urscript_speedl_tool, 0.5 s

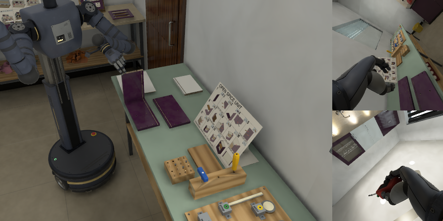R -892 364 1109, -84 -50 22, -17 -14 -98, 27, tips 15 26 124, 23 62 124, 1 74 126, -13 71 121, -28 65 109. L -245 895 1462, 49 87 -8, -45 33 83, 40, tips 15 -19 124, 24 -75 126, 6 -74 125, -10 -40 66, -21 -39 60. Base. Camera 2086, 0 63 78, 100 -1 0

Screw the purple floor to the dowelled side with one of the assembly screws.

speedl(in_tool([-0.123, -0.035, -0.194, -0.11, -0.61, 0.29]), a=5) # right
rq_move(222) # right
set_thumb([0.000, 0.000, 0.000]) # right
set_index([0.000, 0.000, 0.000]) # right
set_middle([0.000, 0.000, 0.000]) # right
set_ring([0.000, 0.000, 0.000]) # right
set_little([0.000, 0.000, 0.000]) # right
speedl(in_tool([0.000, 0.015, 0.016, -0.02, -0.15, 0.07]), a=5) # left
rq_move(148) # left
set_thumb([0.000, 0.000, 0.000]) # left
set_index([0.000, 0.000, 0.000]) # left
set_middle([0.000, 0.000, 0.000]) # left
set_ring([0.000, 0.000, 0.000]) # left
set_little([0.000, 0.000, 0.000]) # left
set_base([0.000, 0.000, 0.000])
